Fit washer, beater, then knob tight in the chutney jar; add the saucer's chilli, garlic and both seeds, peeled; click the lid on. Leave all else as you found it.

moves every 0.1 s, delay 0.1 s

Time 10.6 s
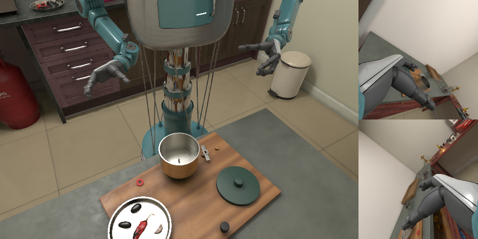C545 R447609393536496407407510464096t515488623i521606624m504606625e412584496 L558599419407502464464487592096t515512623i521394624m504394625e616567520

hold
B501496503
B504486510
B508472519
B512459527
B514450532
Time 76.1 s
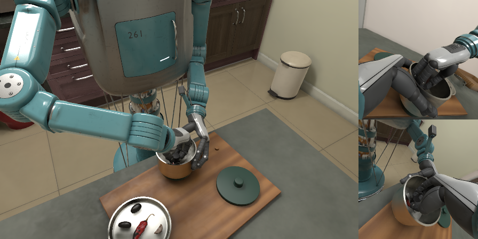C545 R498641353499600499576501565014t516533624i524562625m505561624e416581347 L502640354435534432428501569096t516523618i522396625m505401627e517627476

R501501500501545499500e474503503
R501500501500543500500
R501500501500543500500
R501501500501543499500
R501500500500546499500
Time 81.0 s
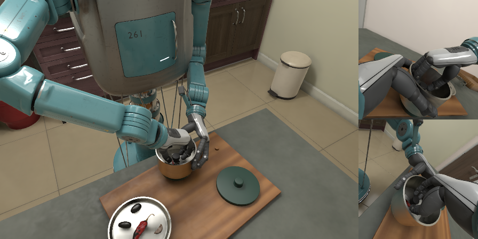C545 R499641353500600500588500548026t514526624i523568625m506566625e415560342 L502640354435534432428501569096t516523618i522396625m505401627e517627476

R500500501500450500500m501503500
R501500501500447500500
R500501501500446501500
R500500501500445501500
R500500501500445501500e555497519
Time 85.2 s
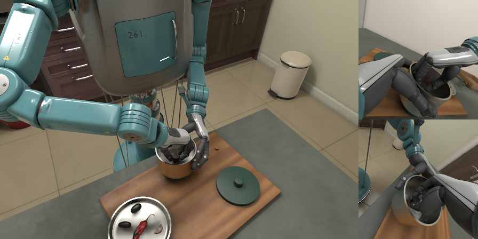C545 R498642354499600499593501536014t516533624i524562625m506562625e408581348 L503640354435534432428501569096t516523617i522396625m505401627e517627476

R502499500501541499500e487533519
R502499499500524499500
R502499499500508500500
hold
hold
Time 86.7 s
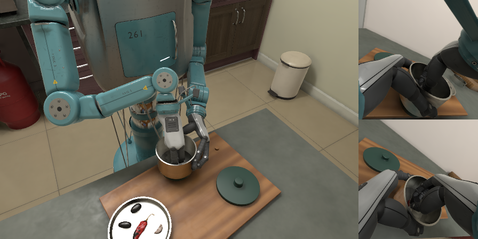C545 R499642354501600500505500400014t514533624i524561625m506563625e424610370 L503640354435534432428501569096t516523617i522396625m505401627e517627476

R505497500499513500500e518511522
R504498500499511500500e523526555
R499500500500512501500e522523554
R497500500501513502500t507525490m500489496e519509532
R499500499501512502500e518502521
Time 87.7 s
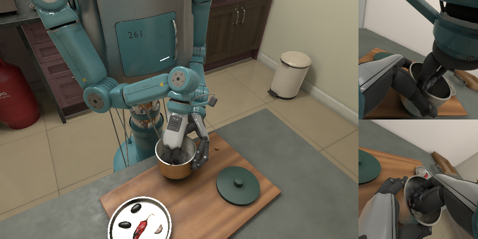C545 R499642354501600499466499406014t514533624i524561625m507563625e441619396 L502640354435534432428501569096t516523617i522396625m505401627e517626476

Rt502508498i499497499m500497499
Rt500499500i500501500m500501500
Rt500499500i500501500
Rt500499500i500502500m500502500
Rt500499500i500502500m500503500
Rt500495500i500505500m500505500
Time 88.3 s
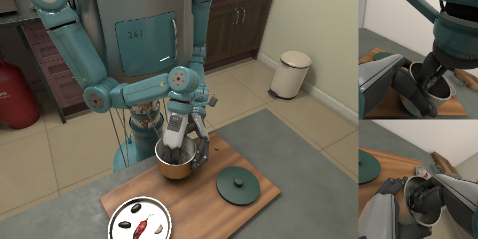C545 R499641354500600499466500406019t513530625i524563625m507565625e441618396 L502640354435534432428501569096t516523617i522396625m505401627e517626476

Rt501495500m500505500
Rt501497500m500502500
R500500500t501499500m500499500
R500500500500497500500
R500500500500480500500t501500500e479503485
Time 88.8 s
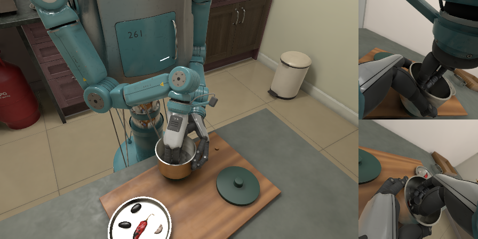C545 R499641354500600500467500406028t514525625i524568625m507568625e441618396 L502640354435534432428501569096t516523617i522396625m505401627e517626476

R500500500500459500500
R499500500501449500500e451502474
R499500500501446500500
R500500500500446500500
R500499500500446499500m500501500
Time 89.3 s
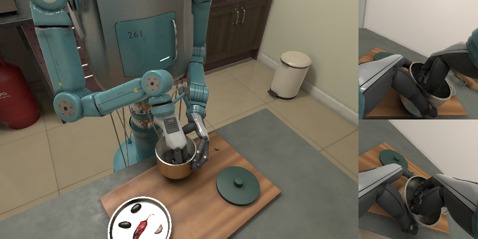C545 R499642354499600500544500410027t515525625i524568625m507567625e422619385 L502640354435534432428501569096t516523617i522396625m504401627e517626476

R500499500501446499500m500502500e463478465
R500499499501446500500
R500500499501446500500
R500499499501446499500
R501499499501446499500m500503501
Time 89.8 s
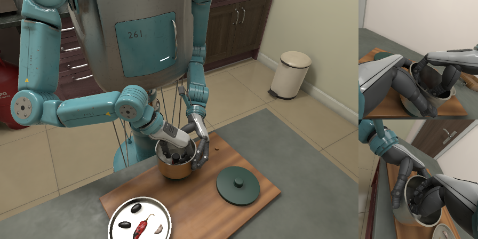C545 R498642354499600499599501489027t515525625i524568625m506567625e405608368 L502640354435534432428501569096t516523617i522396625m504401627e517627476

R501499499501446500500e522480479
R502499499501446500500
R502499500501445500500
R501499501501445500500
R501499501501445500500
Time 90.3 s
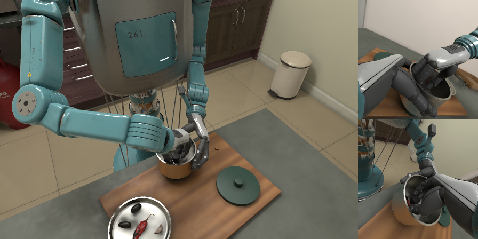C545 R498642353500600499563501578028t515525625i524568625m506568626e417597357 L502640354435534432428501569096t516523617i522396625m504401627e517627476

R501499501500445500500
R502499501500445500500e552471499
R501499502500446501500e550466501
R501499501500446501500m500501500e546469507
R501499500500446500500e540475512
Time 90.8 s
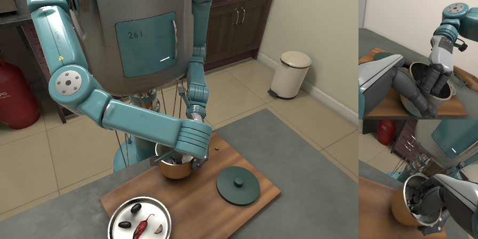C545 R499642353500600500468500595027t515525625i524568625m506568626e444583355 L502640354435534432428501569096t516523617i522396625m504401627e517627476

R500499500499446500500
R500499500499446500500e521487509 Lt497488504i498517504m500508501
R500500501499448501500
R500500500500466501500m500499500
R500500500
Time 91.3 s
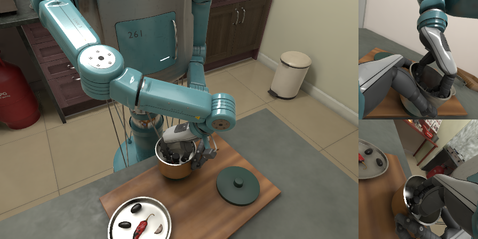C545 R499641354500600500404500528028t515525625i524568625m506569626e458574360 L502640354435534432428501569096t515523618i521397625m505401627e517626476

hold
Rt500503500i500498500m500497500
R500500500500500500500t500506500i500495500m500494500
hold
Rt500505500i500495500m500494500
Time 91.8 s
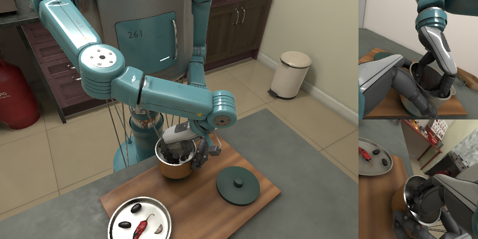C545 R499641354500600500403500524020t515529625i524565625m506564626e459574360 L502640354435534432428500569096t515523618i521397625m505401627e517626476

Rt500505500i500494500m500500499
Rt500505498i499498499m500497498
Rt501515495i498494497m500492496
Rt502519493i498492497m500490496
R501500500500502500500t502518494
R500500500500521500500i499491497
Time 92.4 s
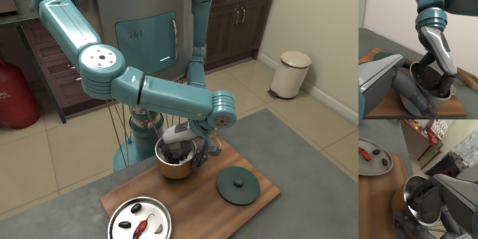C545 R499642354500600500403500524015t515533624i524562625m507563625e459574360 L502640354435534432428500569096t515523618i521397625m505401627e517626476

R500500500500543499500
R500500500500553500500t502518494m499490496e485505492
R500500500500555500500i498491497
R500500500500555500500t502517494
R500500500500555500500i498492498m499491497
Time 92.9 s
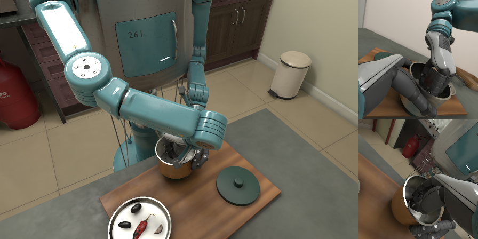C545 R499642353500600500452500588015t515532624i525562625m506562625e452577357 L502640354435534432428500569096t515523618i521397625m505401627e517627476

R500500500500556500500e448511483
R500500500501553500500
R500499500501535500500
hold
Rt504519494i498492497
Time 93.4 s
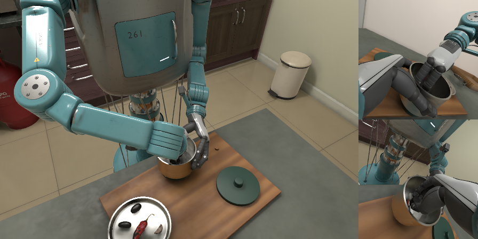C545 R498641353500600500532500595014t514532624i524561625m506562625e429583350 L502640354435534432428500569096t515523618i521397625m505401627e517627476

R501500500500500499500t504521492i498491496m500489495
Rt505524491i498489496m500488495
R501499500500500500500t505525490
hold
R501500500500502500500
R501500500500520500500
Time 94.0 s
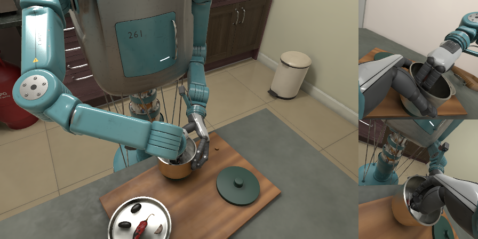C545 R499642353500600500533500594014t514532624i525561625m507562625e428583350 L502640354435534432428500569096t515523618i521397625m505401627e517627476

R501500500499542500500
R500500500499551500500e453502498
R500500501500552500500
R501500501501551500500t508525490m499487494e466516511
R501500501501551499500e475535523
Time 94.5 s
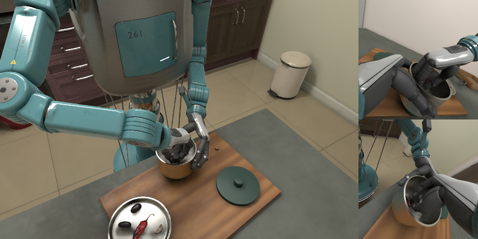C545 R498642354499600499586501551014t511533624i525560625m507562626e410584349 L503640354435534432428500569096t515523618i521397625m505401627e518627476

R501500500500552499500e486544531
R501500499500555500500t513525491m499486494
R501499498500545500500
R501499498500524499500t516525490m498485493
hold
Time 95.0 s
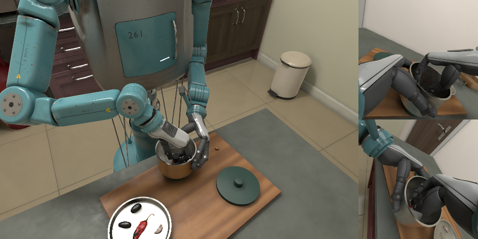C545 R499642354500600500593500464012t507533623i525558624m508563626e404602362 L502640354435534432428500570096t515523618i521397625m505401627e518627476

Rt519525490
hold
R501499499500510501500t520526490i497493497
R501499499500526501500
R501499499500538501500 Lt498488503i500515503m499510500
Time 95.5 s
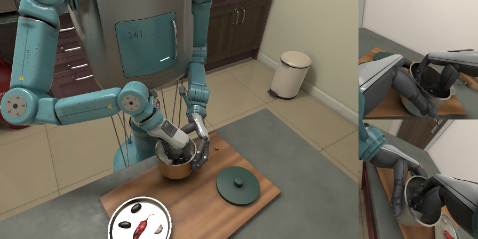C545 R499642354501600500589500454012t508533623i525558624m506563625e404604364 L502640354435534433428500570096t515522618i521397625m505401627e518627476

R501499499500543501500
R501499500500535500500
R501499500499518500500
hold
R500499500500502501500
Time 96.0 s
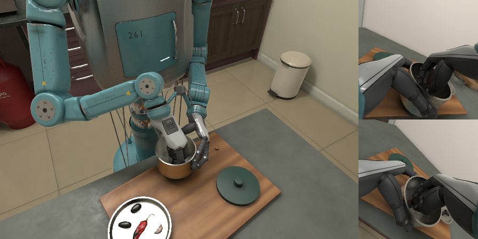C545 R499642354501600500550500414011t506534623i524558624m506562625e415612372 L502640354434534433429500570096t515523618i522396625m505402627e518627476

Rt522525490i497491497
hold
hold
R501499499500516500500
R501499499500532500500
R501499500500538501500 Lt499488504i498516504m500508500
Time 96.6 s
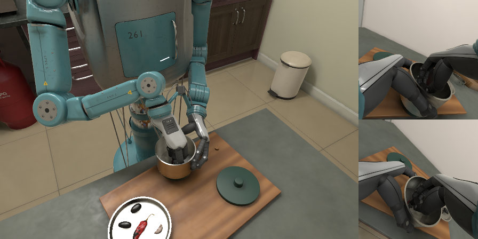C545 R499642354500600500543500410011t505534623i524557624m506562625e417613373 L502640354434534433429500570096t515523618i522396625m505402627e518627476

R500500500500536501500
R500499500500523500500
R500499501500510500500t524525490i497492496m499485493
hold
hold
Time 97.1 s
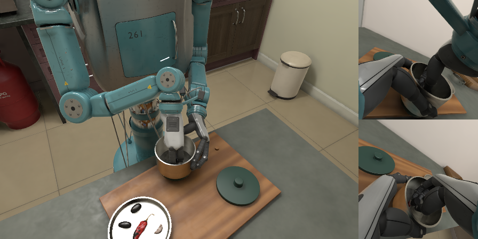C545 R499642354501600500498500400009t502535622i524556624m506562625e429616381 L502640354434534433429500570096t515523618i521398626m505402627e518627476

Rt515519494i498495498m500488495
Rt507506499i499498499m500496498
Rt501499500i500501500m501500500
Rt502498500i500502500m500501500 Li499512503m499508500
Rt502497501i500502500m500501500
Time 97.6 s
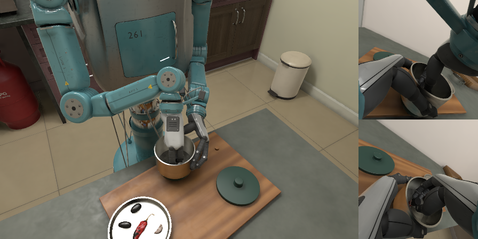C545 R499641354501600500497500400012t500534621i523557624m506565626e430616381 L502640354434534433429500570096t516523618i521399626m505402627e518627476

Rt502498500i500502500m499501499
Rt503493501i500506500m500504499
Rt508493501i500509501m500505499
Rt510495502i500510501m501504500
Rt509498501i500505501m501500500
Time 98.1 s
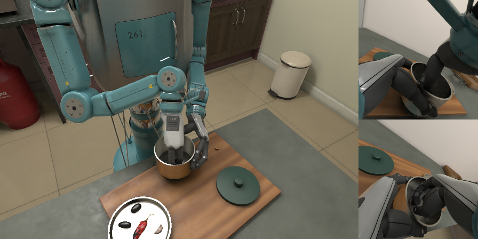C545 R499641354500600500496500400025t506527623i524565624m505569625e430616381 L502640354435534432428500570096t516523618i521398625m504402627e517627476

R500500499500496500500t506500501i500501501m501500501
R500500499500477500500e479496486
R500501499500457500500
R499501500500447500500t501500500m500499500
R500500500500445500500e455479471
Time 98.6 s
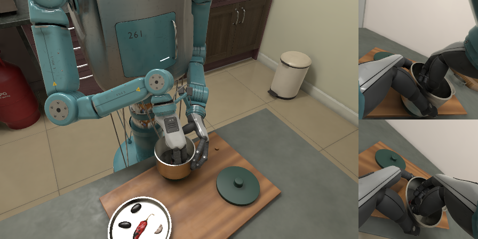C545 R499642354500600500538500407027t514526624i524568625m506569625e421614376 L502640354435534432428500569096t516522618i521398625m504402627e517627476

R500499500501444500500
R500499499501444500500
R500500499501445500500
R500499499501445499500
R501499499501446499500 Lt497488503i500513503
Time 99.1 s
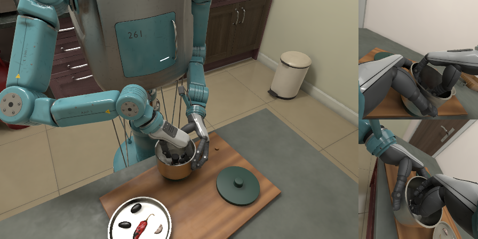C545 R498642354499600499599501485026t514526624i524568625m506567625e403601361 L502640354435534432428500569096t516522618i521398625m504401627e517627476

R502499498501447499500m500503500
R502499499501446500500
R502499501501445500500m501504500
R502499502500444500500
R502499501500444500500
